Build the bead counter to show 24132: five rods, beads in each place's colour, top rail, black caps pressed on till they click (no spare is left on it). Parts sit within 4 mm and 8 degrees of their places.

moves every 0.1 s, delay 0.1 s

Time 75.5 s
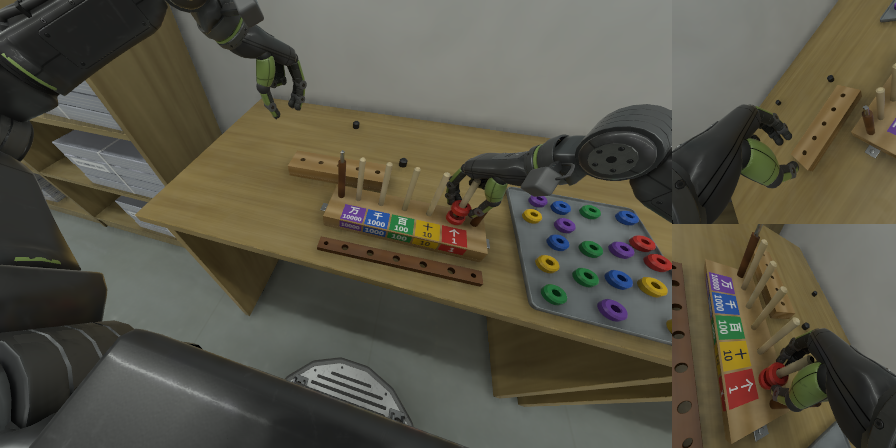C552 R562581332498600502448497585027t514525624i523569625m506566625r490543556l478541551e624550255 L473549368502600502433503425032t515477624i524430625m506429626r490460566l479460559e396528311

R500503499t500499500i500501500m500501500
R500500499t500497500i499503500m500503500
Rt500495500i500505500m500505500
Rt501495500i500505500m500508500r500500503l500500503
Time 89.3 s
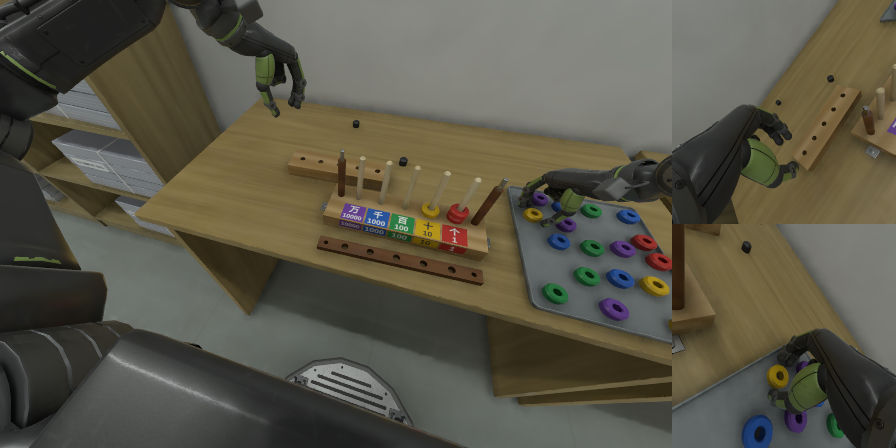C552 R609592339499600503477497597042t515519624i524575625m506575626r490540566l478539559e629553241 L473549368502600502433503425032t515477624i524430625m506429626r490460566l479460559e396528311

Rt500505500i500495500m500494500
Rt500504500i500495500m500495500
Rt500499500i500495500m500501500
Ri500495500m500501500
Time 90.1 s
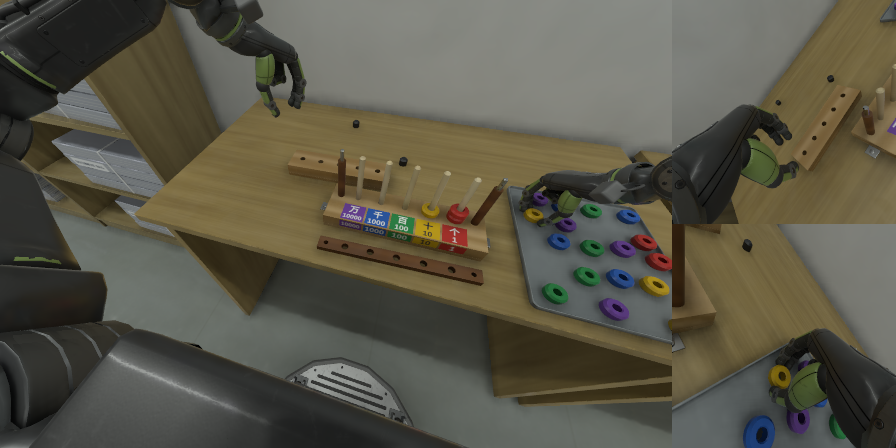C552 R609593339499600503477497597030t515523624i524567625m506568625r490540565l479539559e629553241 L473549368502600502433503425032t515477624i524430625m506429626r490460566l479460559e396528311

R500480499t500509498i500496499m500495498r500500497l500500497
R496466500t500510498i499495499r500500497
R488456499500499500500l501501498
R478453499500498499500r500500497l501501498
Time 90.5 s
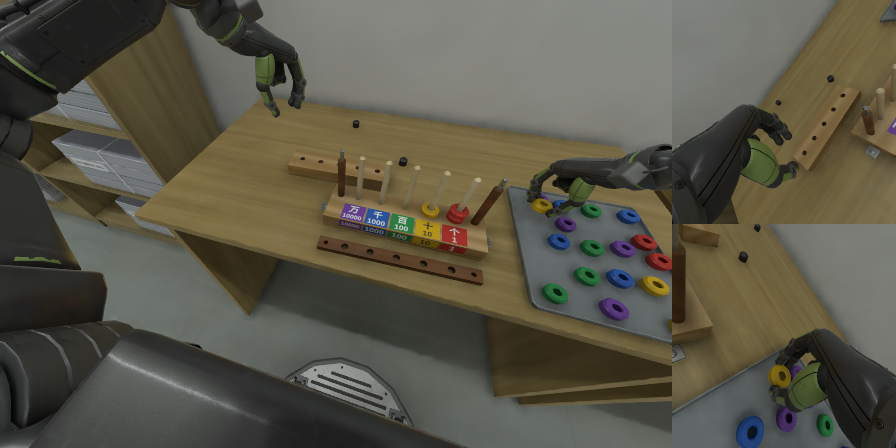C552 R608583339499600503477497597029t515524624i524567625m507568625r490540561l479539555e629551241 L473549368502600502433503425032t515477624i524430625m506429626r490460566l479460559e396528311

R469456498500497499500i500496499l500501498
R463460498499496500500r500501497l500500498
R460462498499496501500e493482519
R457465497500496500500l500501498
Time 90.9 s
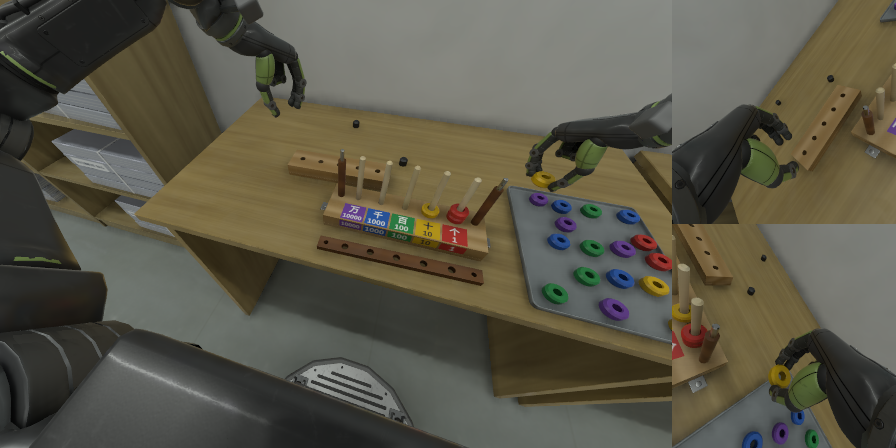C552 R594565338499600502472498596029t515524624i524567625m507568625r490541558l479540553e627545247 L473549368502600502433503425032t515477624i524430625m506429626r490460566l479460559e396528311

R454470496500496500500r500501499
R451476496500495500500
R449481496500495501500
R448486496500496501500m499494498r499501499
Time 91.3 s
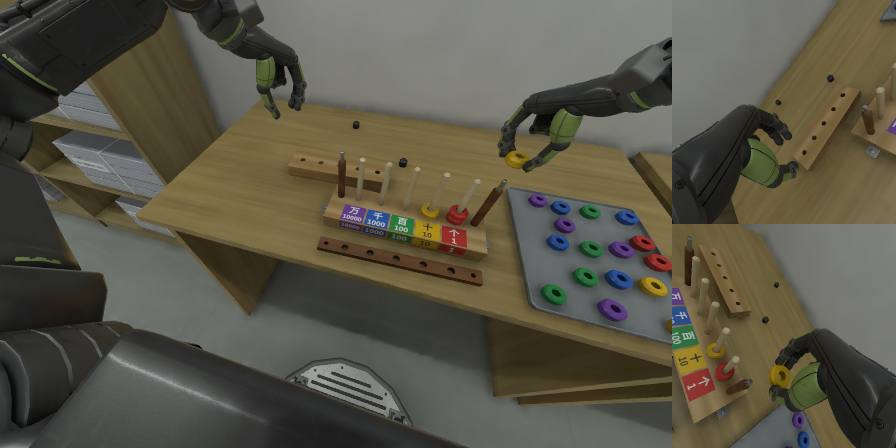C552 R574554337500600502465498594029t515524624i524567625m507568625r490542557l478541551e623539256 L473550368502600502433503425032t515477624i524430625m506429626r490460566l479460559e396528311

R449491496500497500500e484489524
R455494497501497500500e485489520
R466497497
R479499497500499501500
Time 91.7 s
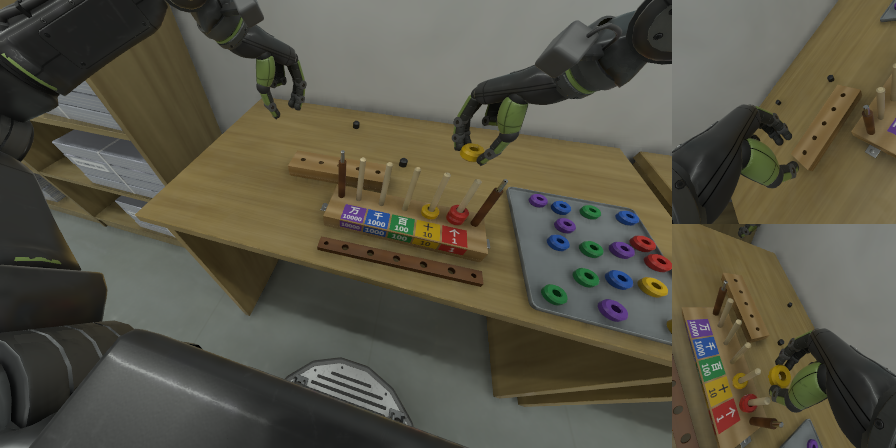C552 R553550335500600503461497592029t515524624i524566625m506568625r490542556l478542551e617534266 L473549368502600502433503425032t515477624i524430625m506429626r490460566l479460559e397528311

R492499498
hold
Rt500511498i499496499r500501500
hold
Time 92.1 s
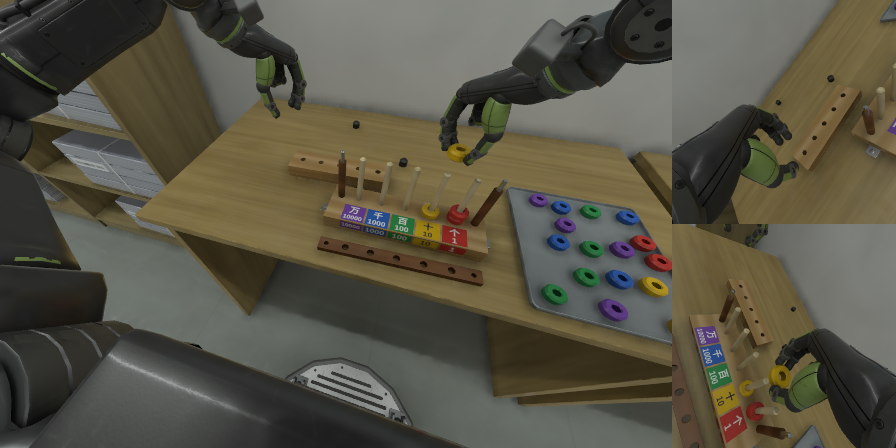C552 R549550335499600502461497592029t515524624i524566625m506568625r490542556l478542551e614533269 L473549368502600502433503425032t515477624i524430625m506429626r490460566l479460559e397528311

Rt500512498i499495499
hold
R501499499
hold
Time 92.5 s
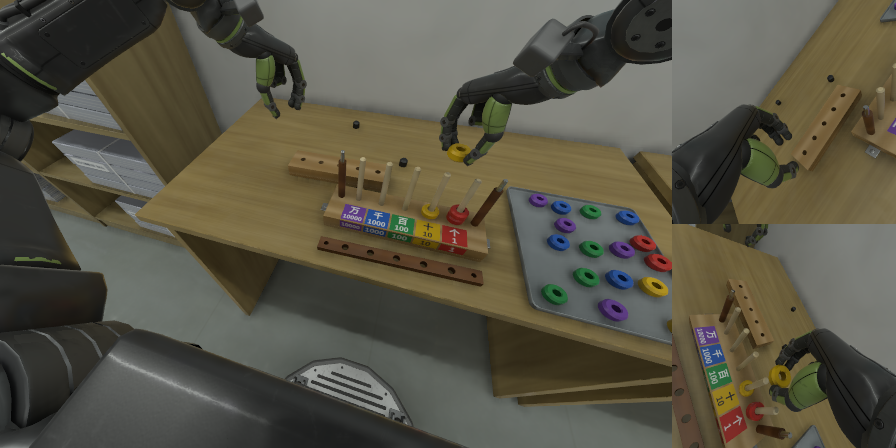C552 R549550335499600502461497592028t515524624i524566625m506568625r490543556l478542551e615533269 L474549368502600502433503425032t515477624i524430625m506429626r490460566l479460559e397528311

hold
R500506499
R499514499500500499500
R499518499
R499519499499500500500
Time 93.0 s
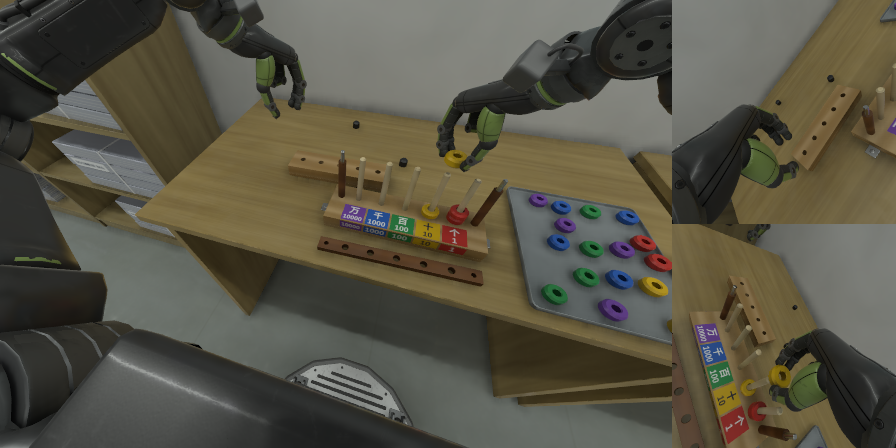C552 R549555335500600502461498592028t515524624i524566625m506568625r490543556l478542551e615535269 L473549368502600502433503425032t515477624i524430625m506429626r490460566l479460559e397528311

R500519499
R500520499
R500525498
R500531499
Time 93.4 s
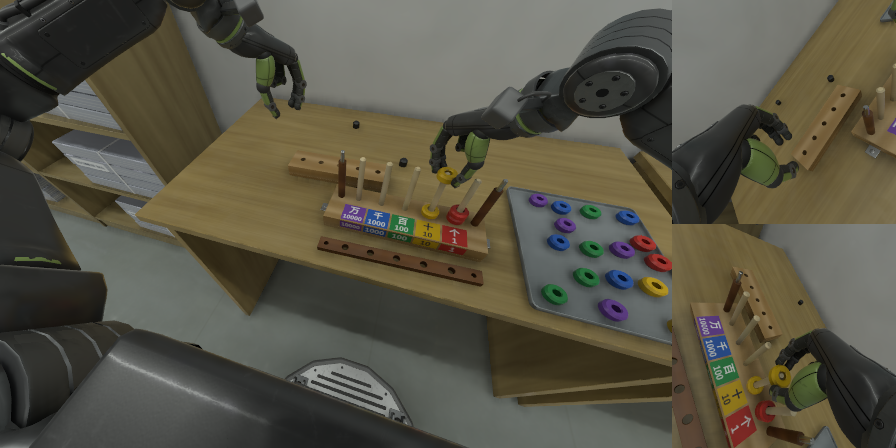C552 R549564335499600501461499592028t515524624i524566625m506568625r490543556l478542551e616539268 L473549368502600502433503425032t515477624i524430625m506429626r490460566l479460559e397528311

R501533499
R500532498e505512495
R500527498501500500500e502510496
R500520499t499508498i500496499m500495498
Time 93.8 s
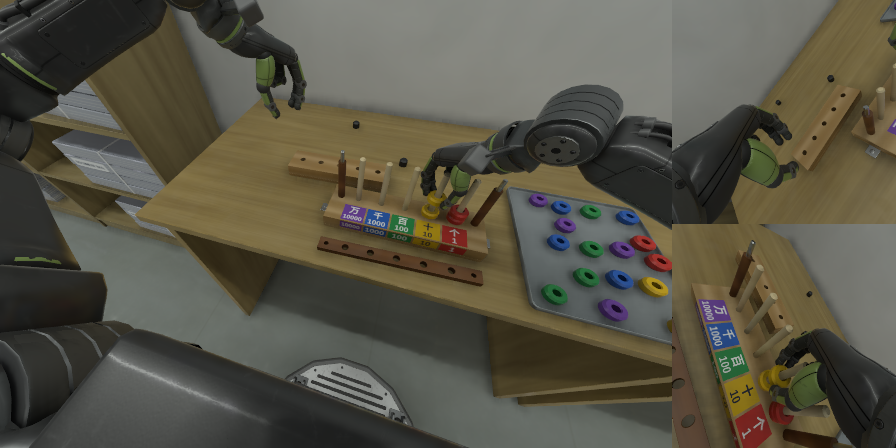C552 R549579335499600501461499592028t515524624i524566625m506568625r490543556l478542551e617546267 L473549368502600502433503425032t515477624i524430625m506429626r490460566l479460559e396528311

R500511499t500503500i500499500m500498500
Rt500499500i500501500m500501500
R501499499t500497500i500504500m500503500
Rt500495500i500505500m500505500
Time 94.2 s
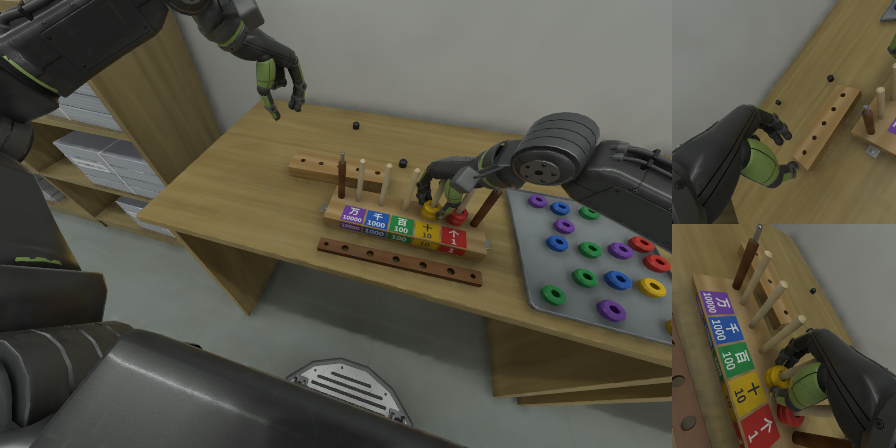C552 R549584335499600502461498592031t515522625i524568625m506569625r490543556l478542551e618550266 L473550368502600502433503425032t515477624i524430625m506429626r490460566l479460559e396528311

Ri500507500m500506500r500498503l500500503
Rt500498500m500503500r500497504l500499503
R500497499r500498507l501498506
R500487499l500499503
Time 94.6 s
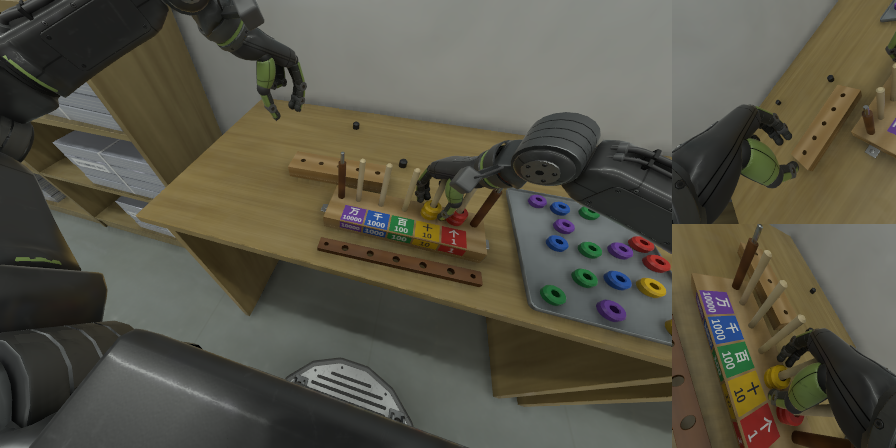C552 R549584335499600502461498592041t515518625i524575625m506575625r490540560l478541554e618550266 L473550368502600502433503425032t515477624i524430625m506429626r490460566l479460559e396528311

R500474499m501500500r500500504l500500503
R500461499l500500502
R501452500r500500502
R501447500
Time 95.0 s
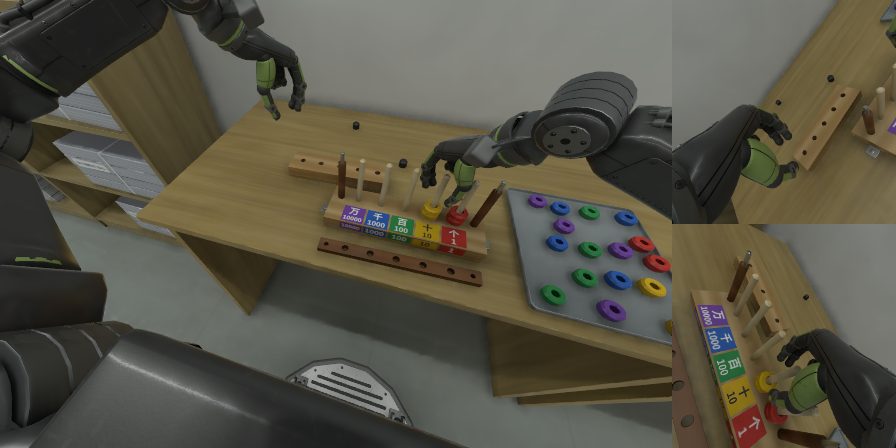C552 R549571335499600502461498592042t515518625i524575625m507575625r490540565l478540558e617545267 L473550368502600502433503425032t515477624i524430625m506429626r490460566l479460559e396528311

R504449498l501500501
R519460491e504481490
R535475485e515490475
R546488481l500499501
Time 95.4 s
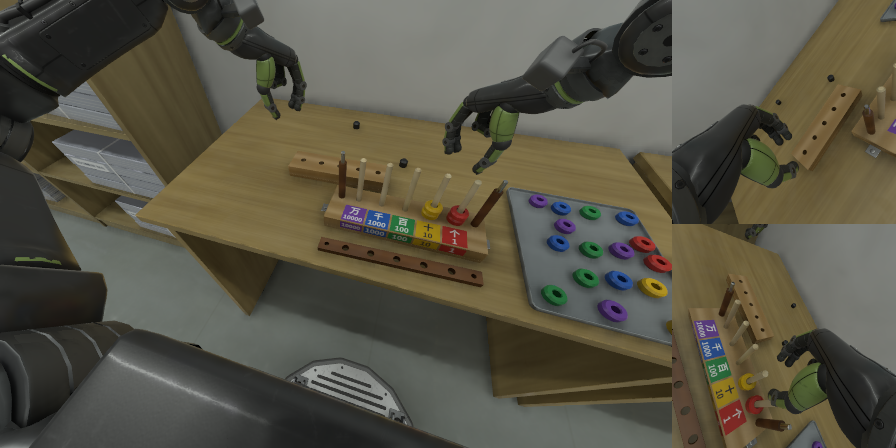C552 R555551333500600502460498592042t515518625i524575625m507575625r490540566l479540559e617535266 L474550368502600502433503425032t515477624i524430625m506429626r490460566l479460559e397528311

R550497479
R550504479
R549507480
R547511480
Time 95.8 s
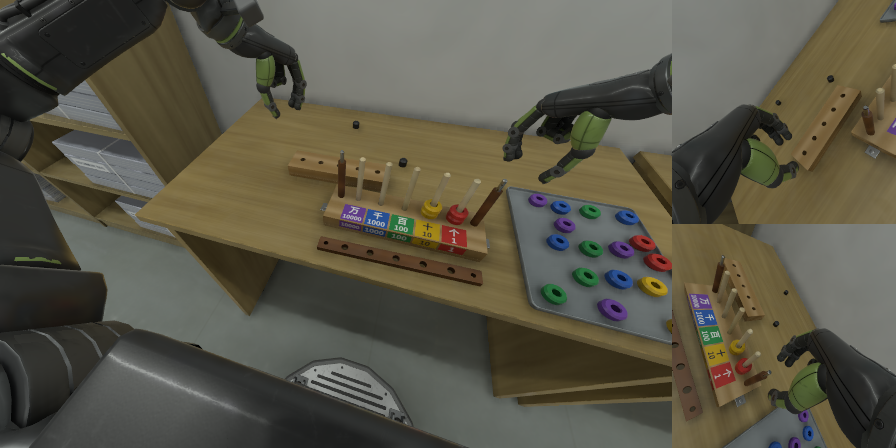C552 R575551325499600502460497592042t515518625i524575625m507575625r490540566l479539560e625538251 L473549368502600502433503425032t515477624i524430625m506429626r490460566l479460559e396528311

R547514480
R546517480
R545519480
R545521481
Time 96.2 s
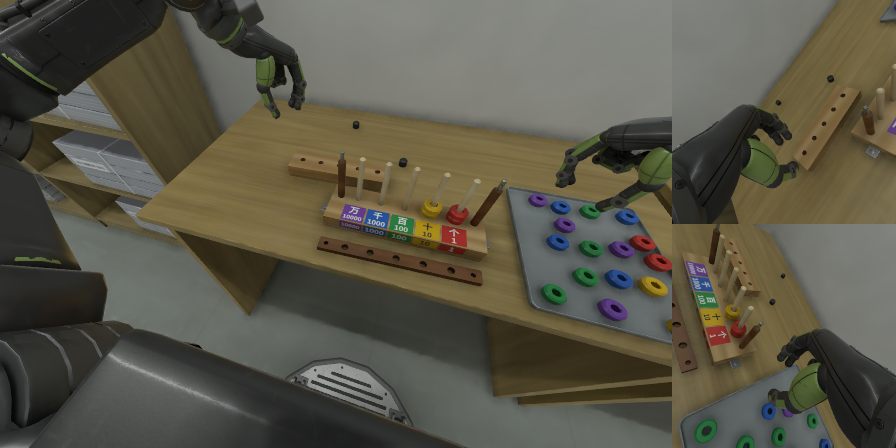C552 R596558316499600502460497592042t515518625i524575625m507575625r490540566l479539560e631543233 L473549368502600502433503425032t515477624i524430625m506429626r490460566l479460559e396528311

R544522481
R543523481
R543523481
R543523481
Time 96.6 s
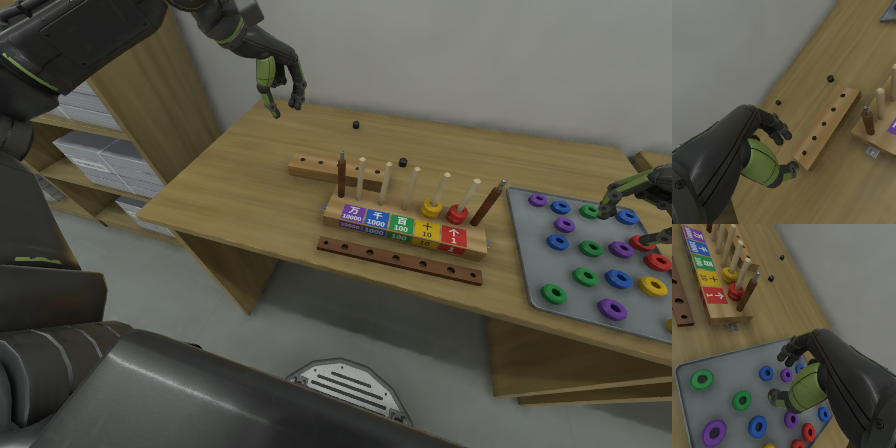C552 R616568308499600503460497592042t515518625i524575625m507575625r490540566l479539560e631546218 L473549369502600502433503425032t515477624i524430625m506429626r490460566l479460559e396528311

R543522481
R542522482
R539521483
R531516486
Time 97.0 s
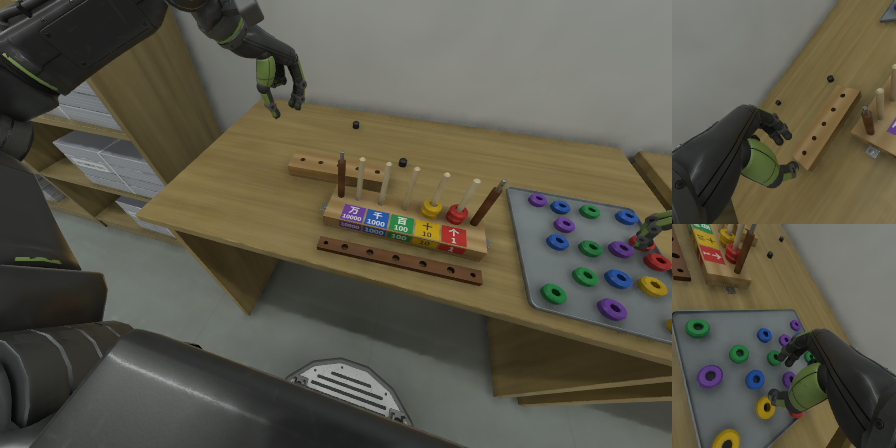C552 R634578300499600503461497592042t515518625i524575625m507575625r490540566l479539560e630546208 L473549369502600502433503425032t515477624i524430625m506429626r490460566l479460559e396528311

R521511490499500499500
R510505495
hold
hold
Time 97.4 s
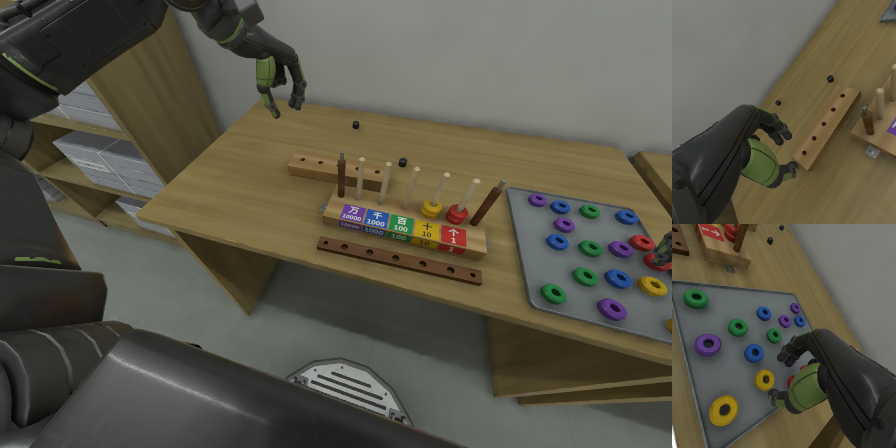C552 R643583297499600502461498592042t515518625i524575625m507575625r490540566l479539560e630546207 L473549369502600502433503425032t515477624i524430625m506429626r490460566l479460559e396528311

hold
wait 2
R498498500
hold
R498499500
